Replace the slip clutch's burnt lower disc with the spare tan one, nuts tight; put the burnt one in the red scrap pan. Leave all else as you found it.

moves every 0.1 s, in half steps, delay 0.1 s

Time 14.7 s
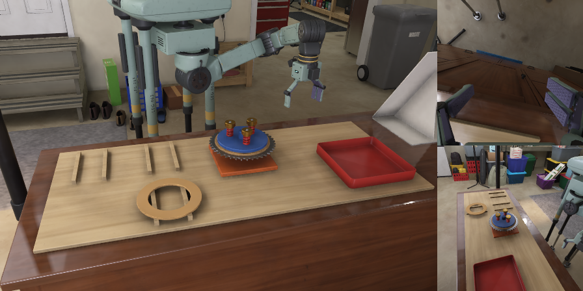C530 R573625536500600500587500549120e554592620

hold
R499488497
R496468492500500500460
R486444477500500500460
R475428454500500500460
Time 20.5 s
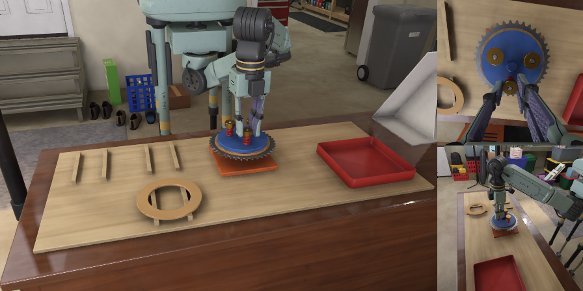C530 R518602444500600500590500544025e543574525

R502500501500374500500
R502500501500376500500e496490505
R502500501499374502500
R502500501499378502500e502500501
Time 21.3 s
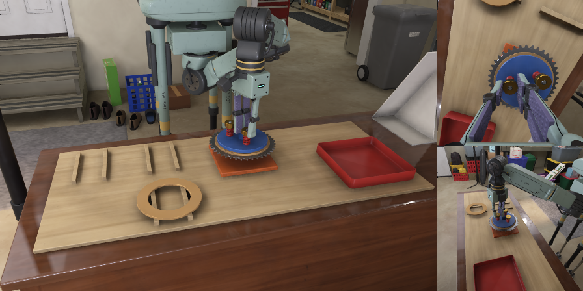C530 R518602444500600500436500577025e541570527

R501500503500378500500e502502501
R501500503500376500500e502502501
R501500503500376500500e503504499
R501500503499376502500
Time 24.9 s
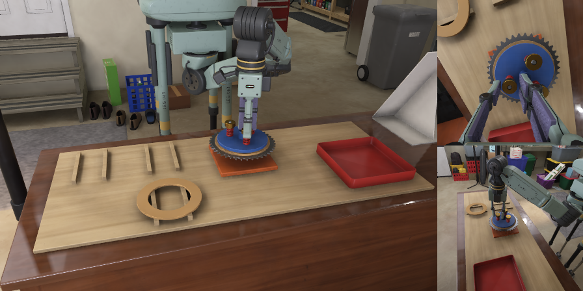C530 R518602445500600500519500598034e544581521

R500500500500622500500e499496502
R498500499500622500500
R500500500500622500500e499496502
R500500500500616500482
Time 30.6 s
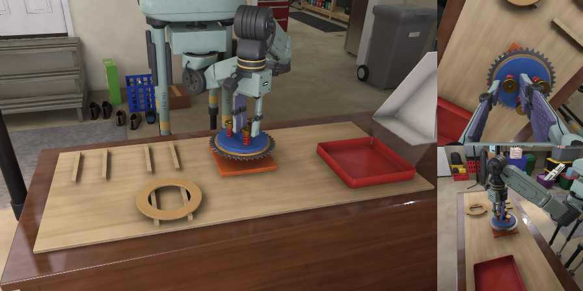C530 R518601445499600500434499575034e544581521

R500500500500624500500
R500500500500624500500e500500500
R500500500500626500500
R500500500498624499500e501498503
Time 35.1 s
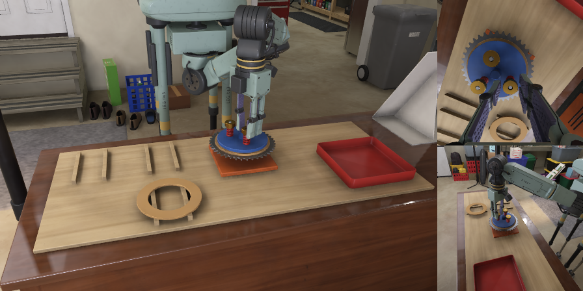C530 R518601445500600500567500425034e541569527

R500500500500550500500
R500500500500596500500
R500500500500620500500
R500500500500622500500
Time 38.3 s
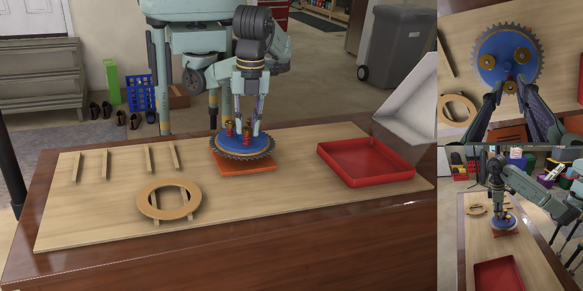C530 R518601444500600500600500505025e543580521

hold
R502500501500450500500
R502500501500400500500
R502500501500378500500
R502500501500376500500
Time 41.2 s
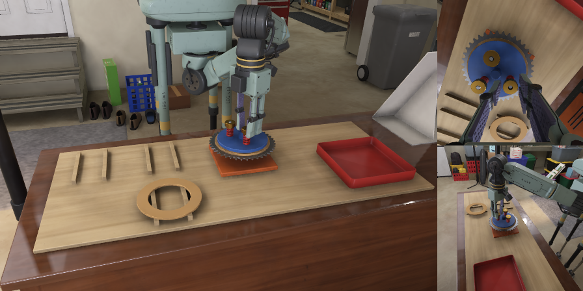C530 R518601445500600500567500425034e541568527

R500500500500550500500
R500500500500596500500
R500500500500618500500
R500500500500622500500
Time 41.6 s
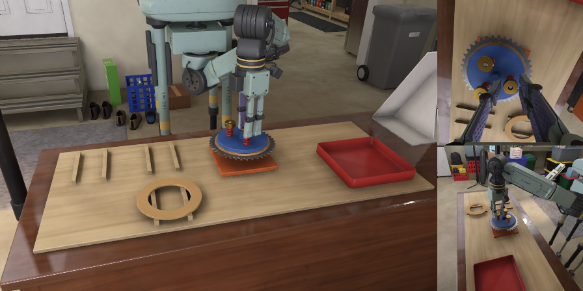C530 R518601445500600500537500407034e541570526

R500500500500624500500
R498500499500626500500
R500500500500624500500
R500502500500622500500
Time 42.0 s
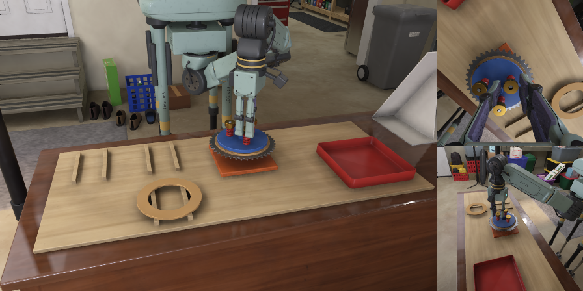C530 R518601444499600500441500419034e543576523

R500500500500622500500
R500500500500624500500
R500500500500624500500
R500502500498624499500
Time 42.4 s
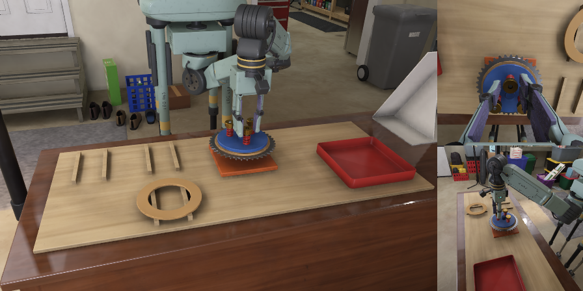C530 R518601445499600501400499495034e543579521

R500500500498624499500e501504498
R500500500500624500500e497496501
R500498500500624500500
R500500500500626500500e500498500
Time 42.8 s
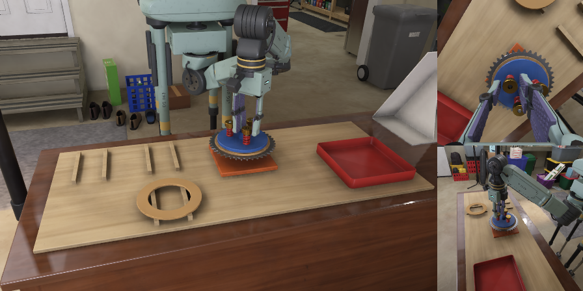C530 R518601445500600500426499567034e543580521

R500502500500622500500
R500500500500622500500e499498502
R498500499500622500500
R500498500498624499500e500496500
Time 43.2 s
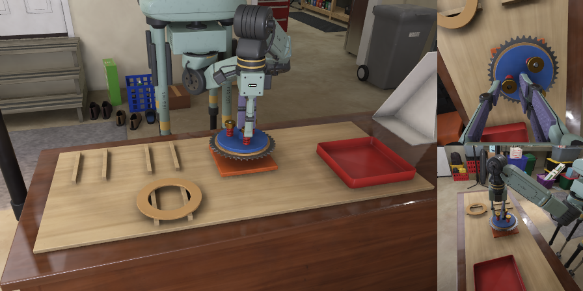C530 R518601445500600501507499600034e543580521

R500500500500622500500
R500500500500622500500e501498503
R500502500500624500500
R500500500500614500482e501498504
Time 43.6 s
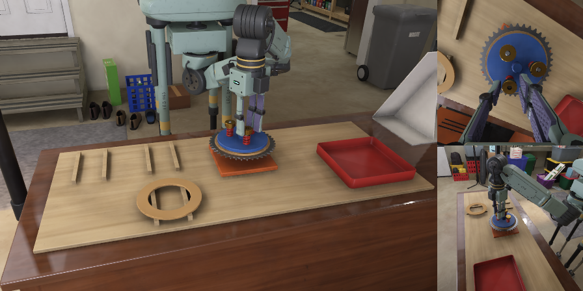C530 R518601444500600500583500556034e543580521

R500500500500572500500
R500498500500528500500
hold
hold
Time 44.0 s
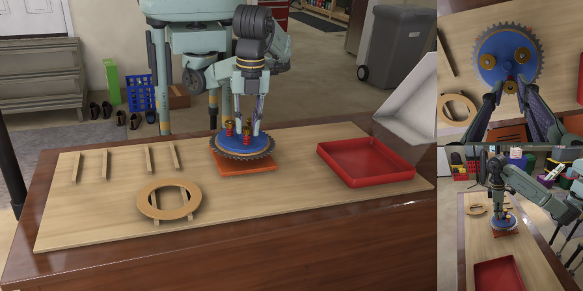C530 R518601444500600500600500505026e543580521

hold
hold
hold
hold
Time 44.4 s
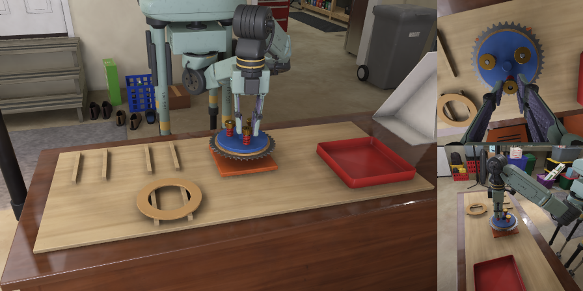C530 R518601444500600500600500505025e543580521

hold
R502500501500450500500
R502500501500400500500
R502500501500378500500
R502500501500376500500
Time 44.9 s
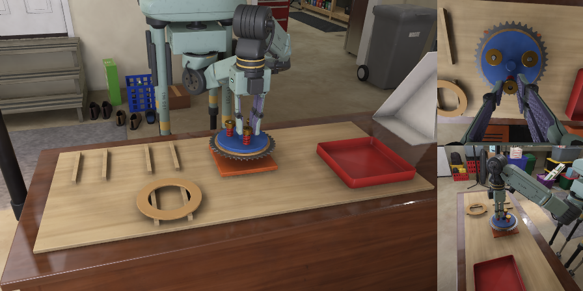C530 R518601444500600500592500538025e543579522

R502500501500378500500
R502500501500374500500
R502500501500372500500
R501500503500372500500
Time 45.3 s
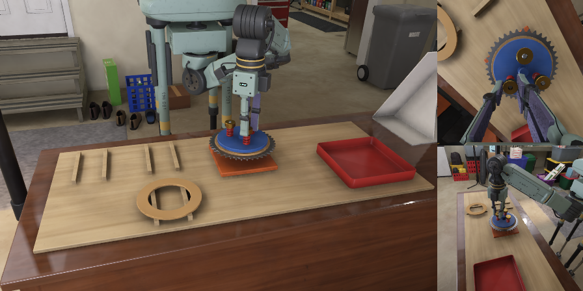C530 R518601444500600500529500596025e542575524

R501500503500376500500
R501500503502374501500e491472514
R501500503502376501500e496486507
R501500503500378500500
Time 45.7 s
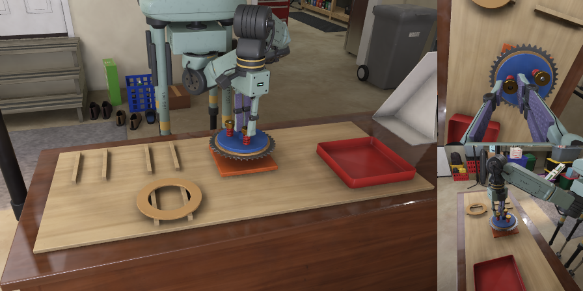C530 R518601444500600500442500581025e541570526

R501500503502376501500e499498502
R501500503502374501500e501504498
R499500502502374501500e501506498
R499500502500374500500e501504498
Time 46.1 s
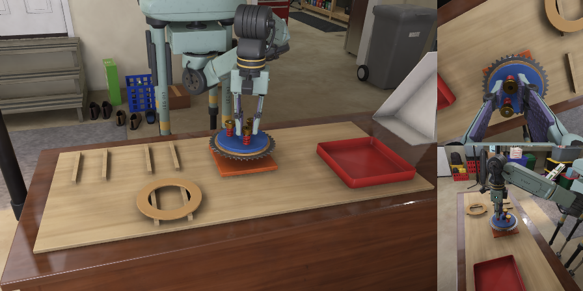C530 R518601444500600500400500495025e541570526

R499500502500376500500
R499500502502376501500e502504501
R499500502502376501500
R499500502500374500500e503504499
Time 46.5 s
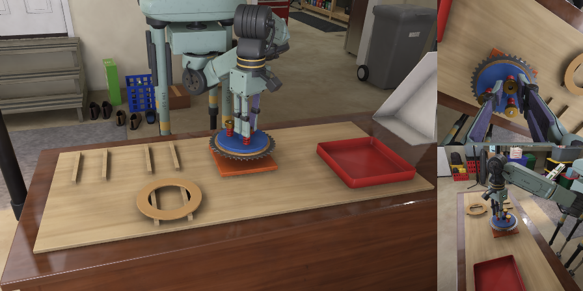C530 R518601444500600500442500418025e541569526

R499500502500376500500
R499500502500376500500e501502498
R500500500500376500500e501502498
R500498500499386502500
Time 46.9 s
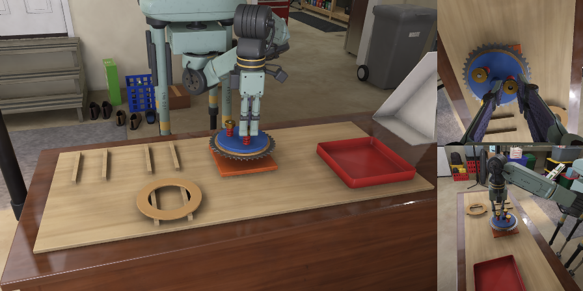C530 R518600445500600500518500402025e541569527

R500496500500426500500
R500492500500472500500
hold
hold
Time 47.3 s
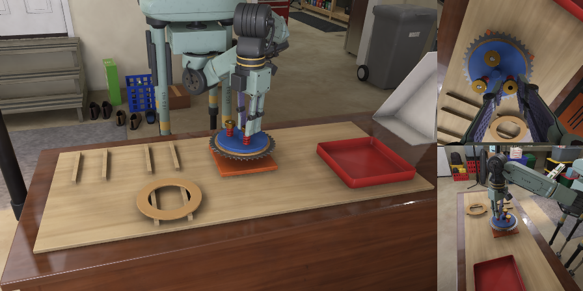C530 R518599445500600500567500426025e540568527

hold
R498488499
R499478502500504500500
R505472516500526500500
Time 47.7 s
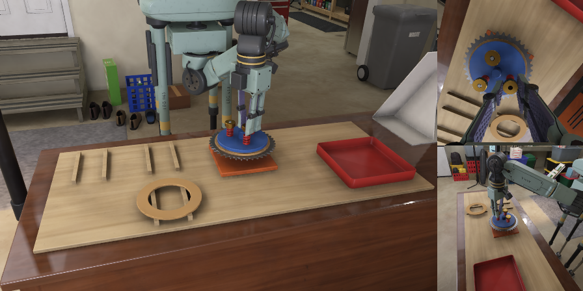C530 R518598444500600500566500425025e540568527

R513474538500552500500
R524484562500580500500
R529494581500598500500
R533502593502610501500e567532566
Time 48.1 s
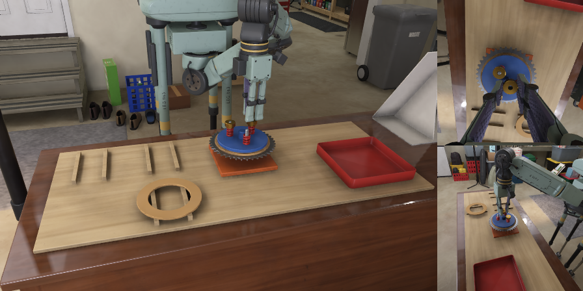C530 R521594454500600499528499404025e543567533

R533510593502612501500
R532524588502614501500
R531538586503616499500e556544568
R527556574503612499500e544534571
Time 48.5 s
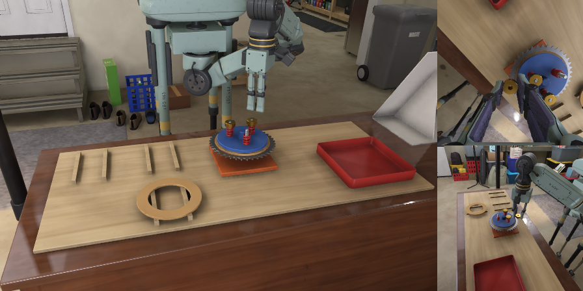C530 R528597473500600499449499414025e557575547

R521572559502612501500e538536565
R514584540502612501500e530540550
R508588526502606501500e522530543
R504578514502584501500e515528524
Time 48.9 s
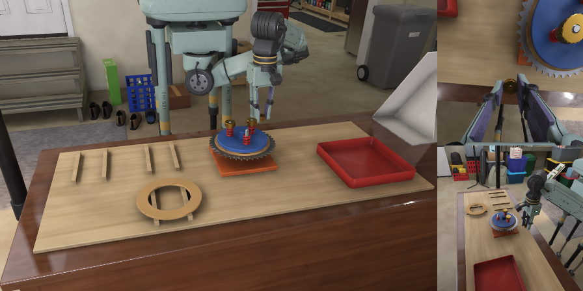C530 R532615485500600500401500487025e566584563

R501560504500556500500
R500538500500526500500
R500522500
hold
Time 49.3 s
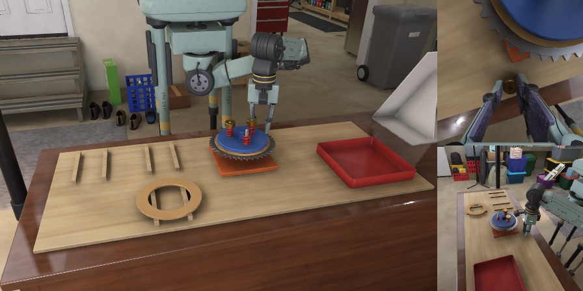C530 R532624485500600500401500513025e568589564

hold
hold
R500500500500500500510
R500500500500500500509
hold
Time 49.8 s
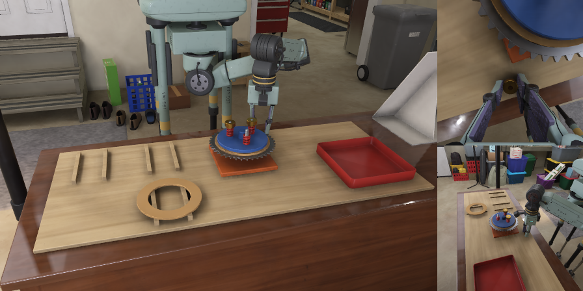C530 R532625485500600500401500512027e569589564

hold
hold
hold
R500480500500502500500
R500460500500508500500e492476499
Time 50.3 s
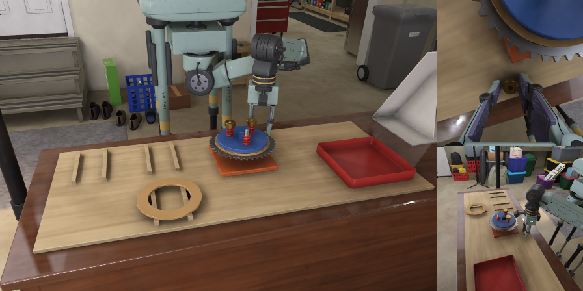C530 R532624485500600500401500513034e568589564

R500450500498538499500e486462504
R499448497500572500500e490476493
R497444491500600500500e490484480
R495440484500616500500e486482470
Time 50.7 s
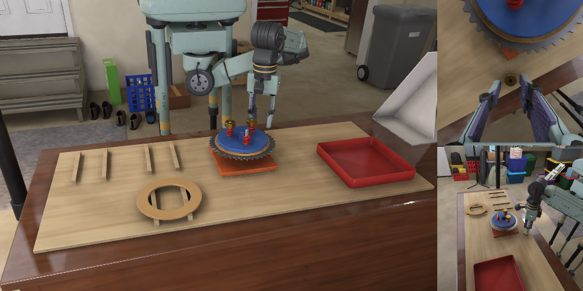C530 R532615485500600500408500538034e566584563

R491440476500620500500e482478465
R489442469500624500500e477478453
R484454459501622498500e476488444
R482462452501620498500e473488441
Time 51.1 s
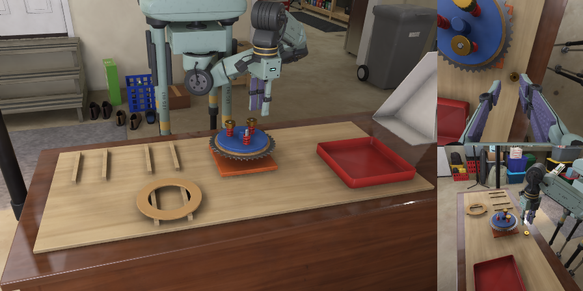C530 R530602480499600500469500595034e563580555

R478470445500622500500e468482443
R479478443500622500500e466478449
R477488440498622499500e466484449
R477494440498620499500e466490449
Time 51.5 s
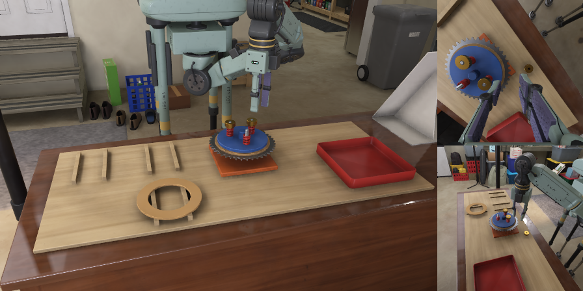C530 R526596470500600501553499585034e557576543

R482506452498604499500e476504457
R488518467498584499500e489514469
R495528482498548499500e502518488
R498530493
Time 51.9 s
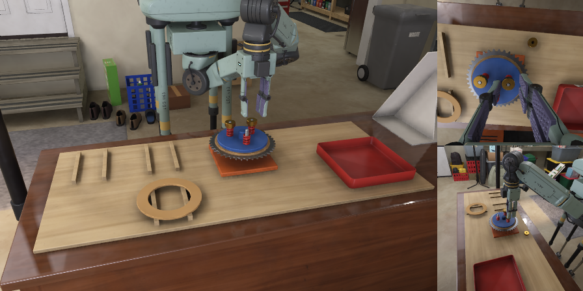C530 R522597459500600501597500525034e551577534

R500524500
R500516500500500500482
R500508500
hold
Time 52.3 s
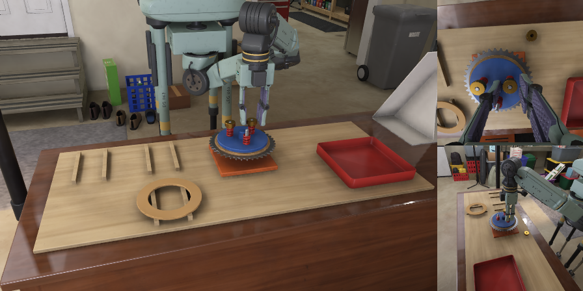C530 R522602459500600500598500517033e553579534

hold
hold
hold
hold
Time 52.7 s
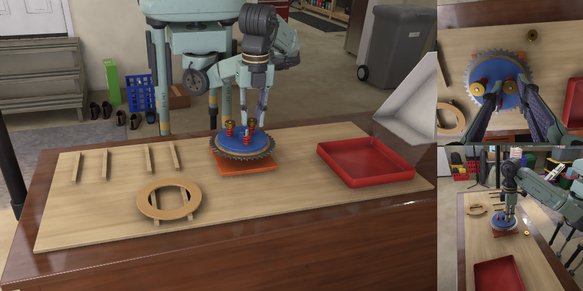C530 R522602458500600500599500517025e553579534

hold
hold
hold
R500500500500450500500
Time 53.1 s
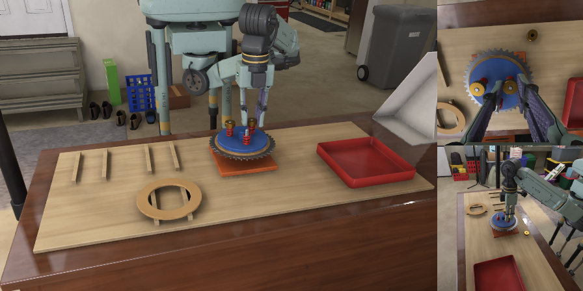C530 R522602458500600500599500517025e553579534

R500498500500400500500
R502498501500378500500
R502498501500378500500
R502498501500376500500
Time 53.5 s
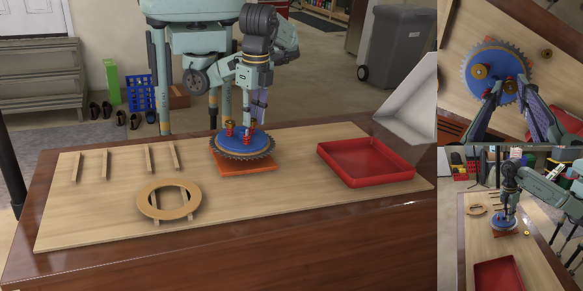C530 R522602458500600500565500576025e552576536

R500498500500378500500
R499498502500376500500e494480511
R499498502500378500500e501496503
R499498502500376500500e501498503
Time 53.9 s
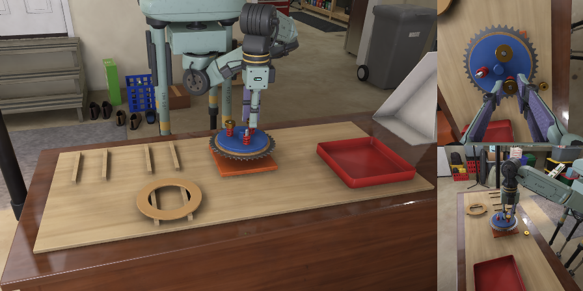C530 R522602458500600500482500598025e550570539

R499498502500376500500e501504498
R499498502500376500500e500500500
R499498502500374500500e501504498
R499498502500376500500
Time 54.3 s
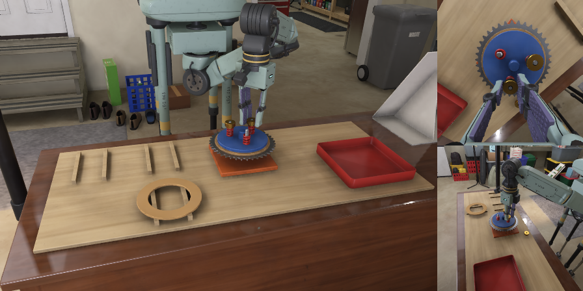C530 R522602458500600500411500546025e551570539

R499498502500380500500e498498499
R500498500500376500500e501504496
R500498500500374500500e501504496
R498498499500376500500e501504496
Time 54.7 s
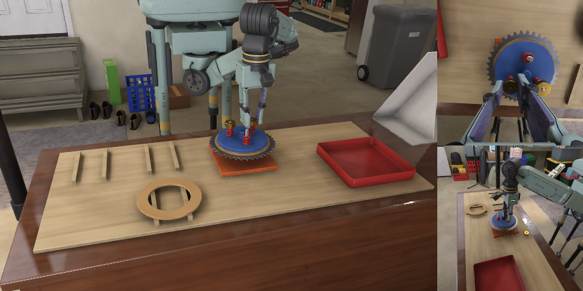C530 R522602458500600500408500460025e551570539

R498498499500376500500e498496499
R498498499500376500500e498498499
R500498500500376500500e497496501
R500498500500378500500e501502498
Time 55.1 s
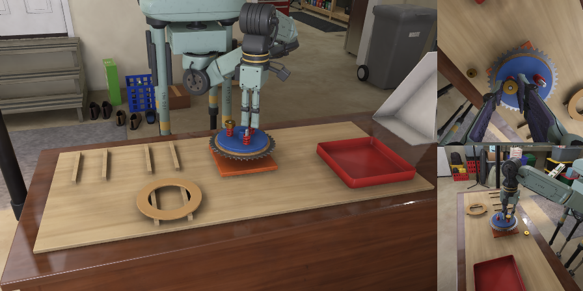C530 R522602459500600500485500401025e550570539

R500498500500376500500
R500498500500378500500e490478511
R500498500500384500510e494490504
R500498500500426500509
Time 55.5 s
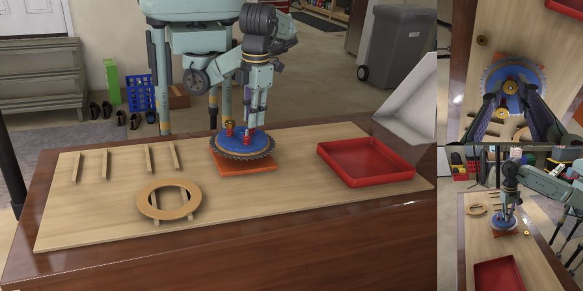C530 R522602459500600500559500419025e550568540

R500500500500470500500e503506497
R500500500
R500500500500508500500
R500500500500548500500
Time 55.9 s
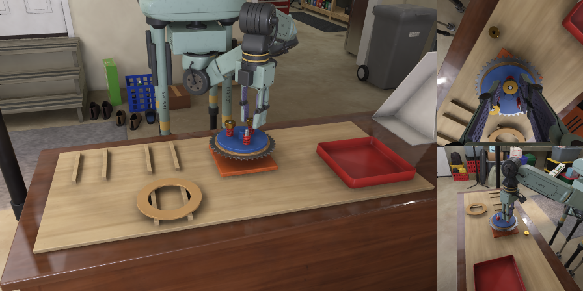C530 R522602458500600500575500434034e550569540

R500500500500592500500
R500502500500614500500
R500502500500618500500
R500500500500618500500
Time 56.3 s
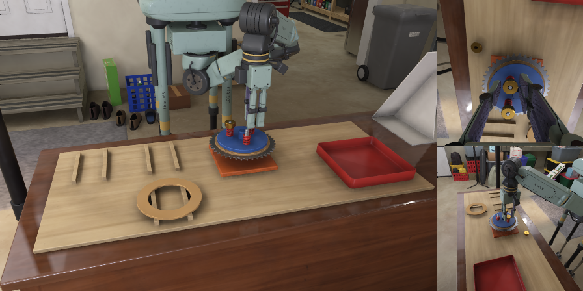C530 R522602459500600500520500402034e552573538

R500500500500618500500
R500500500500618500500
R500500500501616498500e500508494
R500500500501618498500
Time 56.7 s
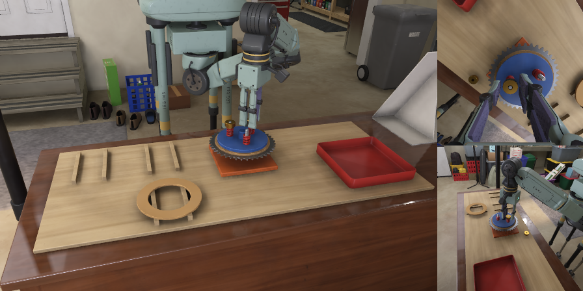C530 R522602459500600500438500421034e553579534

R500500500500618500500e499494504
R500502500500618500500
R500500500500620500500e499494504
R498500499500618500500
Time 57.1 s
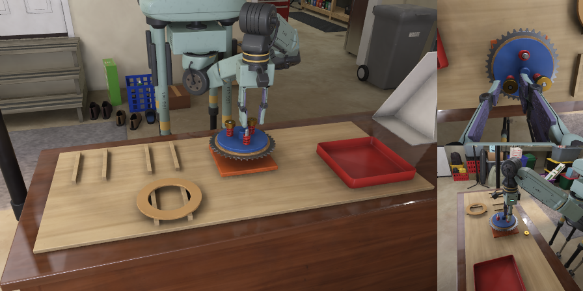C530 R522602459500600500400500495034e553579534

R500498500500618500500e499496502
R500500500500618500500e499498502
R502500501500618500500e500500500
R500500500500618500500e500500500
